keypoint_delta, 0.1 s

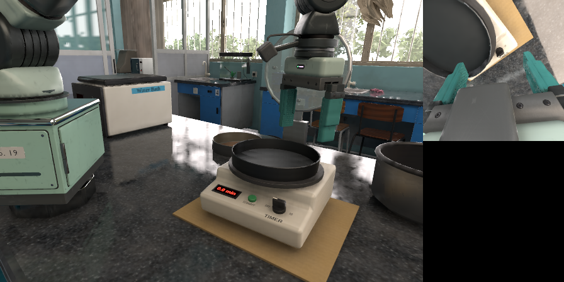R 173 123 476, 0 100 1, 39 1 -92, 94. Camera 355, 0 31 95, 100 -1 0

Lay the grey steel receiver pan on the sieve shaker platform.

R497489496501501498501499498
